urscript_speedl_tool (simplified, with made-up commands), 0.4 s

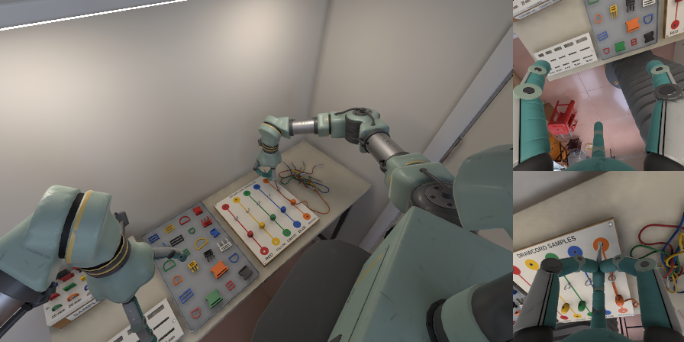R 42 718 645, -4 100 -2, 99 4 -15, 2, tips 0 -9 133, 9 6 133, -6 4 132. L -207 467 136, 0 100 0, 62 0 78, 142, tips 0 82 147, 71 -41 147, -71 -41 147. Base. Camera 1537, 0 73 69, 100 1 0

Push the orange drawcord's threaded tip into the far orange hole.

right: speedl(in_tool([-0.001, -0.015, 0.003, 0.28, -0.38, 0.79]), a=5)
right: rq_move(255)
right: set_thumb([0.000, 0.003, -0.003])
right: set_index([0.000, 0.000, 0.000])
right: set_middle([0.000, 0.000, 0.000])
left: speedl(in_tool([0.000, 0.001, 0.000, 0.00, 0.00, 0.00]), a=5)
left: rq_move(0)
left: set_thumb([0.000, 0.000, 0.000])
left: set_index([0.000, 0.000, 0.000])
left: set_middle([0.000, 0.000, 0.000])
set_base([0.000, 0.000, 0.000])
